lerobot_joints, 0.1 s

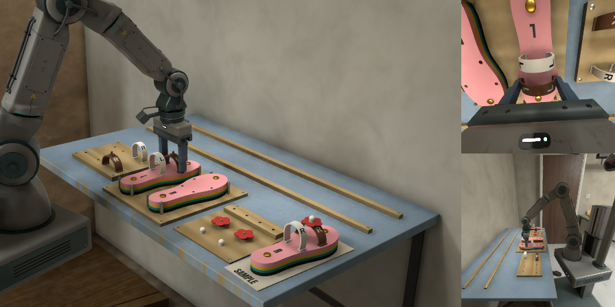R joints 39 15 17 121 -6 43 -6, 431 -163 55, 2 0 -100, 21 98 0, 72. Torso joints 393. Base. Camera -775 -1236 719, 75 55 -37, 60 -80 3
{"j1.pos": 38.6, "j2.pos": 14.7, "j3.pos": 16.5, "j4.pos": 121.5, "j5.pos": -5.6, "j6.pos": 43.4, "j7.pos": -6.4, "grip.pos": 65, "t1.pos": 393.1, "forward.pos": 0.0, "left.pos": 0.0, "turn_left.pos": 0.0}

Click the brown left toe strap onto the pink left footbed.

{"j1.pos": 38.4, "j2.pos": 14.8, "j3.pos": 16.5, "j4.pos": 121.5, "j5.pos": -5.6, "j6.pos": 43.3, "j7.pos": -6.2, "grip.pos": 79, "t1.pos": 393.4, "forward.pos": 0.0, "left.pos": 0.0, "turn_left.pos": 0.0}
